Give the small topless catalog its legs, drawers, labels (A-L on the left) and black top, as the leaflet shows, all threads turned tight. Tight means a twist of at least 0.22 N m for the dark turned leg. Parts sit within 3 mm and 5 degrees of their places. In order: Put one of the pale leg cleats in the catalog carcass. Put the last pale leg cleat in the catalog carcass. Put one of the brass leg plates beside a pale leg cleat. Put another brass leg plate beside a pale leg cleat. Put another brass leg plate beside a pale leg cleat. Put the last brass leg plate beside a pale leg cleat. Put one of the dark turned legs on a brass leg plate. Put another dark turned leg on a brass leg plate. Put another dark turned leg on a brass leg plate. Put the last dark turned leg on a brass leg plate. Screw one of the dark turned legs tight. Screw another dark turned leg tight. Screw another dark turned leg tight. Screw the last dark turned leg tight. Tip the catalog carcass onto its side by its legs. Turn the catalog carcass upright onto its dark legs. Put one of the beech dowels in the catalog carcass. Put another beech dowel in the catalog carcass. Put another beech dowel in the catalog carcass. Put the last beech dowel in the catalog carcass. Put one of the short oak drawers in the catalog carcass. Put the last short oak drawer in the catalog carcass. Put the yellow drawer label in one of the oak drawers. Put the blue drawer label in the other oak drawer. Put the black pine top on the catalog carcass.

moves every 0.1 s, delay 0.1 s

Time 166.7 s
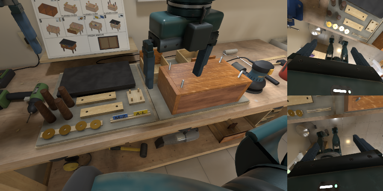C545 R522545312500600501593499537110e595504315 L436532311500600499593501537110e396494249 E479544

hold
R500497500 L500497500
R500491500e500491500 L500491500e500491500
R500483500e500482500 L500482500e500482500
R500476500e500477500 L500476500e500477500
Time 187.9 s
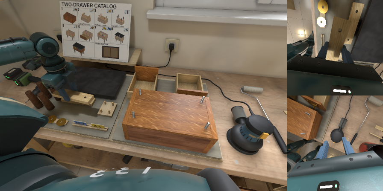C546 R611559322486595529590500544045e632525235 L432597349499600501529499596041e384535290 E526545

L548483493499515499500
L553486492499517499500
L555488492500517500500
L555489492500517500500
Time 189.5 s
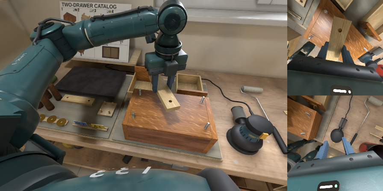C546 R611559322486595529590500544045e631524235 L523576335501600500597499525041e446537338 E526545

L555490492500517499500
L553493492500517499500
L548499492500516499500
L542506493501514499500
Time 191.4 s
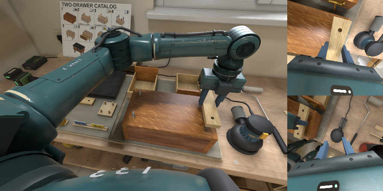C546 R611559322486595529590500544045e631524235 L561588329501600500599499483041e486540332 E526545

L497502499
L499503500
L500504500
L500504500
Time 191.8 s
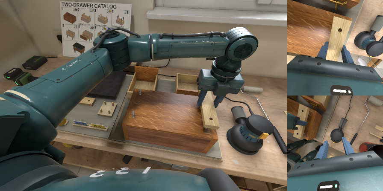C546 R611559322486595529590500544045e631524235 L560589328501600500599499483041e485541332 E526545

L500505500
L500506500
L500506500
L500505500
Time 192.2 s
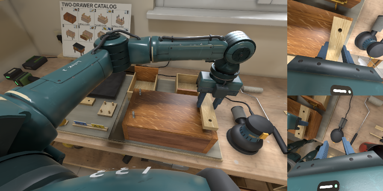C546 R611559322486595529590500544045e631524235 L560591328501600500599499483041e485542332 E526545

hold
hold
hold
L500504499
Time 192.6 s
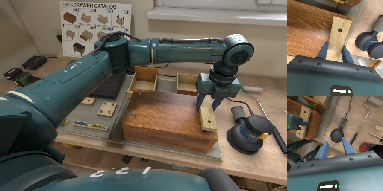C546 R611559322486595529590500544045e631524235 L560593328501600500599499483041e485543332 E526545

L500508499
L500511500
L500511501
L500509500
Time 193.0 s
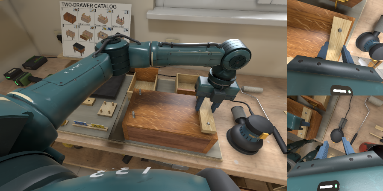C546 R611559322486595529590500544045e631524235 L560596328501600500599499483041e485544332 E526545

L500505500
L500502500
hold
hold
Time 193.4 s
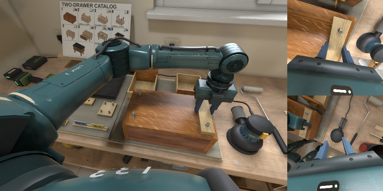C546 R611559322486595529590500544045e631524235 L560598328501600500599499483041e485546332 E526545

hold
L500500500499500500514
hold
hold
hold
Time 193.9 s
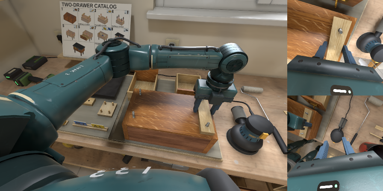C546 R611559322486595529590500544045e631524235 L560598328501600499599498483050e485546332 E526545

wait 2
L500495500
L500486500
L497476500501501500496
L492467502500503500500
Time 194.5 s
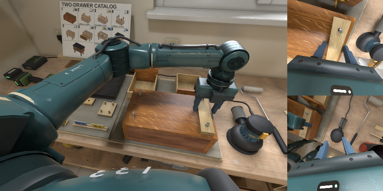C546 R611559322486595529590500544045e631524235 L560596328501600499599498483055e485545332 E526545

L485466504500505500500
L478472507500507500500e481484508
L470482509500510501500e472490509
L461490512500513501500e463496510
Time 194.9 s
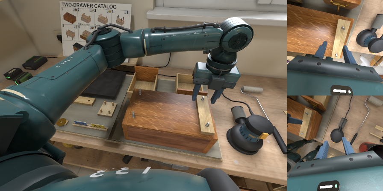C546 R611559322486595529590500544045e631524235 L556584329502600500598498478051e479538334 E526545

L455497513499515500500e456502510
L451503515499516500500e451503507
L449507515500517500500
L448508515500517500500
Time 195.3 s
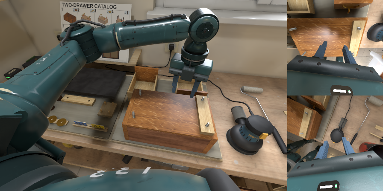C546 R611559322486595528590500544045e632524235 L536581335502600500590498457051e461538338 E526545

L447509515500517501500
L446510516500517501500
L446510516500518501500
L446510515500518500500
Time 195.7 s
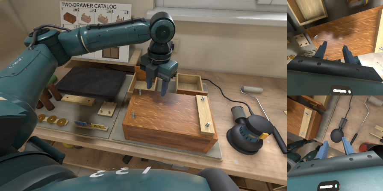C546 R611559322486595529590500544045e631524235 L513584342502600500576499435051e438541336 E526545

L447510515500517500500
L447510516500517501500
L447510516500518501500e458496477
L446510515499518500500
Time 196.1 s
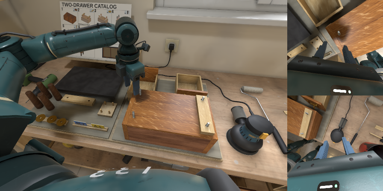C546 R611559322486595529590500544045e632524235 L490589349501600501557500418051e418543328 E526545

L446509515500518500500
L446509516500518501500
L447510516500518501500
L447510516500518500500
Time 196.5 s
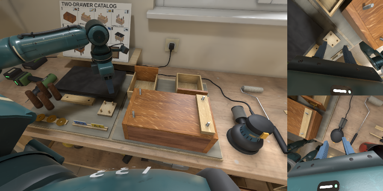C546 R611558322486595529590500544045e631524235 L470592354501600500537500407051e402541317 E526545

L447510515500518500500
L447511515500517500500
L449514515500517500500
L453518514501516500500
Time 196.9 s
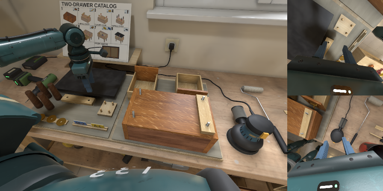C546 R611558322486595529590500544045e631524235 L445597362501600500509500400051e393540306 E526545

L459524511501514501500
L466529509500511501500
L476533507500508500500
L485535505500505500500
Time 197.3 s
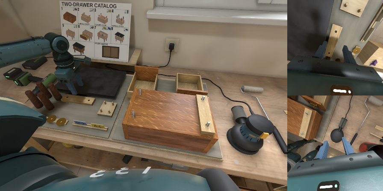C546 R611558322486595529590500544045e631524235 L427606367500600500488500401051e390540302 E526545

L492529503501503500500
L496517501
L498508500
L500503500500500501500
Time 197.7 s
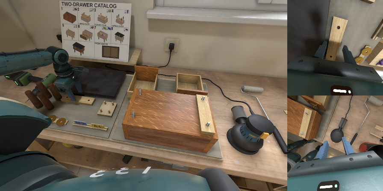C546 R611558322486595529590500544045e631524235 L422618368501600501483501401051e391542303 E526545

hold
hold
L500500500
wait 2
L501506499500501499500
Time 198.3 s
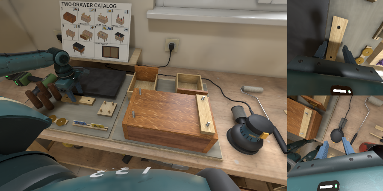C546 R611558322486595529590500544045e631524235 L422619368500600501483501401051e391542303 E526545

L501511499
L500513500
L500513500
L500511500
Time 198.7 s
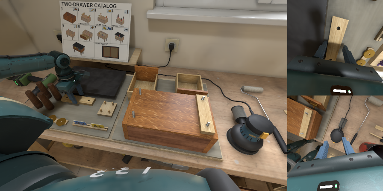C546 R611558322486595529590500544045e631524235 L422623368501600501482501402051e391543304 E526545

L500507500
L500503500
hold
hold
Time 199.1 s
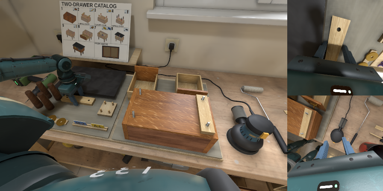C546 R611558322486595529590500544045e631524235 L422626368501600501482501402051e392543304 E526545

L500500500500500500460
L500501500500500500460
L500501500500500500460
L500501500500500500460
L500500500500500500490
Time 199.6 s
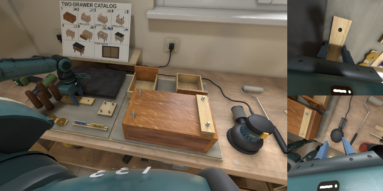C546 R611558322486595529590500544045e631524235 L422626368501600501482501402042e392543304 E526545

L500500500500500500490
L500500500500500500490
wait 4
L501492500
L502482499500501500500
L509470496500505500500
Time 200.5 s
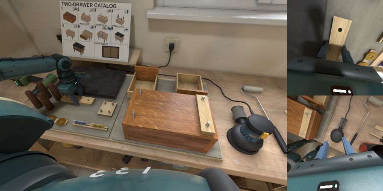C546 R611558322486595529590500544045e631524235 L422625368501600501482501402041e392543304 E526545

L517464493500510500500
L524466490500515500500
L529472487499518500500
L532478486499519500500
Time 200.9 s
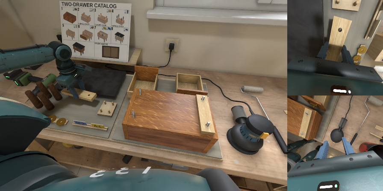C546 R611558322486595529590500544045e631524235 L430610365501600501466501406041e390541302 E526545

L533482486500519500500
L533484486500519500500e504498508
L533484486500519499500e506498509
L533483486499519499500e508499512
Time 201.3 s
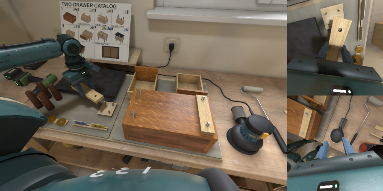C546 R610559322486595529590500544045e631524235 L444603358501600501441501420041e391541304 E526545

L532484486499519500500e509500512
L532484487500519500500
L532484486500519500500
L533483486500520500500
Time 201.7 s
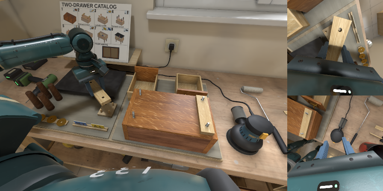C546 R611559322486595529590500544045e631524235 L458596353501600500420501439041e395541309 E526545

L533483486500520499500
L533484486499519499500
L532484486499519500500
L532484486500519500500e521495519
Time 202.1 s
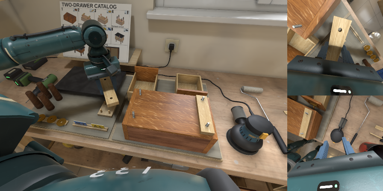C546 R611559322486595529590500544045e631524235 L472589347501600499406501465041e401541316 E526545

L533483486500519500500
L533484486500519500500
L532486487500519499500
L531492487499518499500
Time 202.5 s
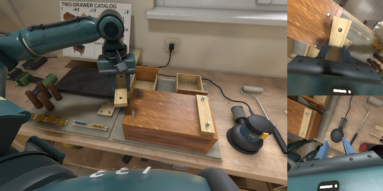C546 R611559322486595529590500544045e631524235 L486582341501600499400501493041e412539324 E526545

L529499487499517500500
L522511490500513500500
L515519494500509500500
L507518497
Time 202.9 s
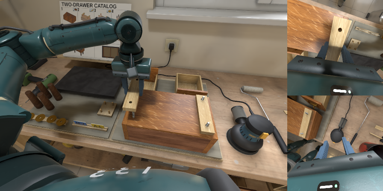C546 R610559322486595529590500544045e631524235 L497584336501600499401501515041e422540330 E526545

L502511500
L500505500
hold
L500500500
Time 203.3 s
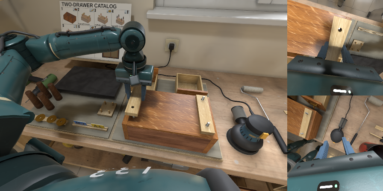C546 R611559322486595529590500544045e631524235 L498588335501600498401501517041e423542331 E526545

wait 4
L500501500501501499500
L500503500
L500504500
L500505500
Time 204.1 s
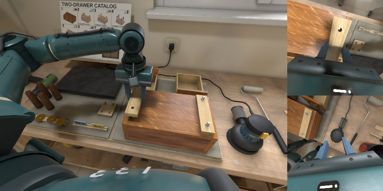C546 R611559322486595529590500544045e631524235 L498589335502600499402502518041e423542331 E526545

L500506500
L500506500
L500505500
L500504500
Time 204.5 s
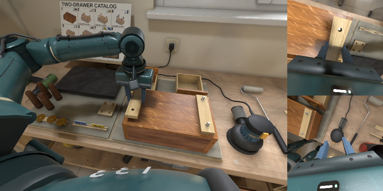C546 R611559322486595529590500544045e631524235 L498591335502600499402502518041e422543330 E526545

hold
L500501500
hold
hold
L500504500
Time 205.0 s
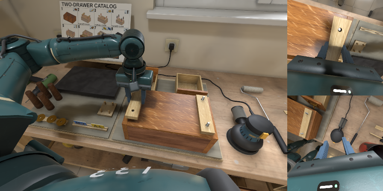C546 R611559322486595529590500544045e631524235 L498592335502600499402502518041e422544330 E526545

L500508500
L500511500
L500511500
L500509500
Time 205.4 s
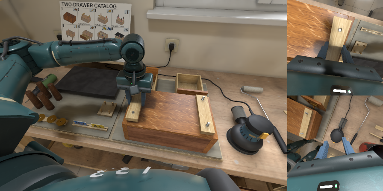C546 R611559322486595529590500544045e631524235 L498596335502600499402502518041e422545330 E526545

L500505500
L500502500
hold
hold
L500501500500500500514
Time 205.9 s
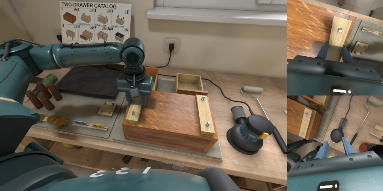C546 R611559322486595529590500544045e631524235 L498598336502600500402502518041e422546330 E526545

hold
hold
hold
L500495500
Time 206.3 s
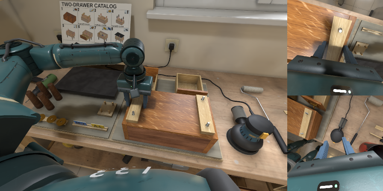C546 R611559322486595529590500544045e631524235 L498598336502600500402502518055e422546330 E526545

L500486500
L496478500500499500497
L490475499500497500500e493487497
L481479499500495500500e483488492
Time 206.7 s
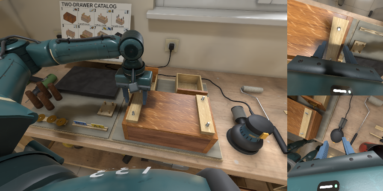C546 R611559322486595529590500544045e631524235 L497591335502600500401502517055e422544330 E526545

L471490500500493500500e472493485
L460502500500490500500
L452511500500487501500
L448517499500486501500
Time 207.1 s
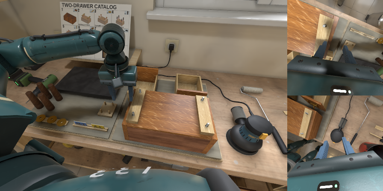C546 R611560322486595529590500544045e631524235 L483590335502600500400502504052e411542324 E526545

L447519499500486500500
L446520500500486500500
L446519500500486500500
L447519500500486501500
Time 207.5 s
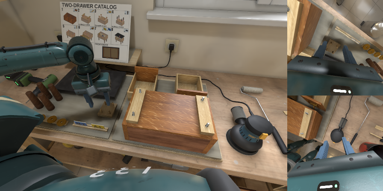C546 R611559322486595529590500544045e632524235 L460598335502600500401502483052e393540306 E526545

L447519500500486501500e478491458
L447519500500486500500e482492460
L446519499500486500500
L446519500500486501500
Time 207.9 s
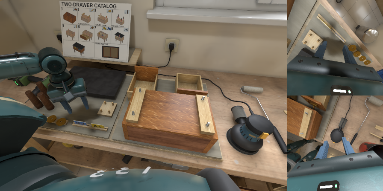C546 R611559322486595529590500544045e631524235 L438605335501600501407501463052e383536287 E526545

L447520499500487501500
L455522500500488500500
L465525500500491500500
L478523500500494501500
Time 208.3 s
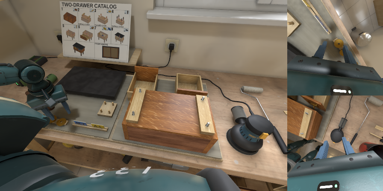C546 R611559322486595529590500544045e631524235 L417614335501600501415501447052e380531276 E526545

L491515500
L498507500
L500503500
hold
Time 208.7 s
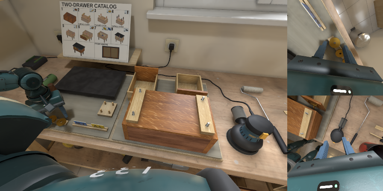C546 R611559322486595529590500544045e631524235 L413620335500600501417500444052e380531276 E526545

hold
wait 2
L501506501
L501512501
L501513500e500504504
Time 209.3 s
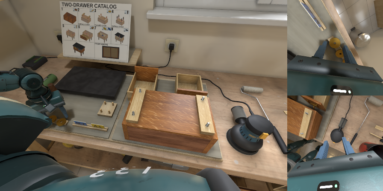C546 R611559322486595529590500544045e631524235 L413620335500600501417500444052e380531277 E526545

L500510500e500505502
L500506500
hold
hold
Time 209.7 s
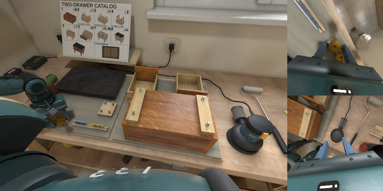C546 R611559322486595528590500544045e631524235 L413625335500600501417500444052e380533279 E526545

L500500500500500500460
L500500500500500500460
L500500500500500500460
L500500500500500500460
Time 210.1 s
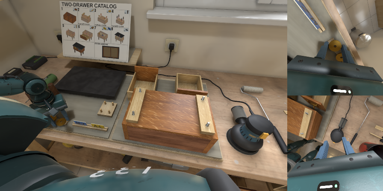C546 R611559322486595529590500544045e631524235 L413625335500600501417500444044e380533279 E526545

L500500500500500500490
L500500500500500500490
L500500500500500500490
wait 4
L500492500
L501482500
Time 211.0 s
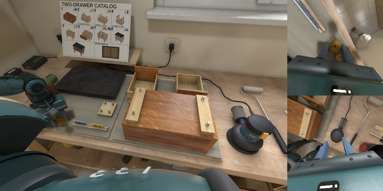C546 R611559322486595529590500544045e631524235 L413625335500600501417500444039e380533278 E526545

L504471500
L508464500
L517463501
L525466501
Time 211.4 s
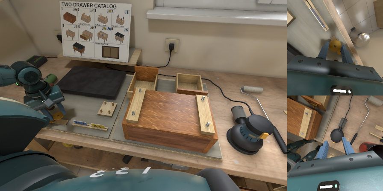C546 R611559322486595529590500544045e631524235 L416612335500600501417500444039e380531274 E526545

L533472501
L538477502
L544482502
L549486502
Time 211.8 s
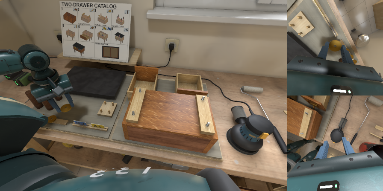C546 R611559322486595529590500544045e631524235 L430601336500600501417500444039e380532279 E526545

L552489502
L553491502
L554491502
L554490503
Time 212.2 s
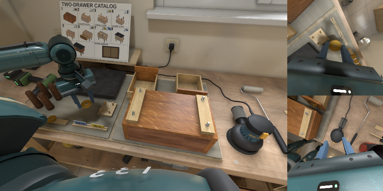C546 R611559322486595529590500544045e631524235 L452596336500600501417500444039e386537295 E526545

L553490503e533508545
L553491502e536505542
L553491502e541503540
L553491502
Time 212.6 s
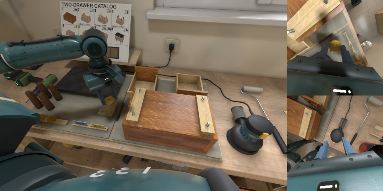C546 R611559322486595529590500544045e631524235 L475592337500600500418501443039e400542315 E526545

L553490503
L553490502
L553490502
L553491502
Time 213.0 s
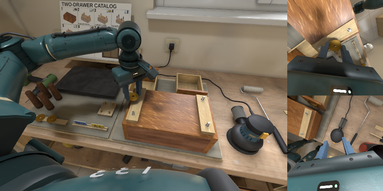C546 R611559322486595529590500544045e631524235 L498588338500600500418500443039e421543330 E526545

L553491502
L553490502
L553490502
L553491502e551490504
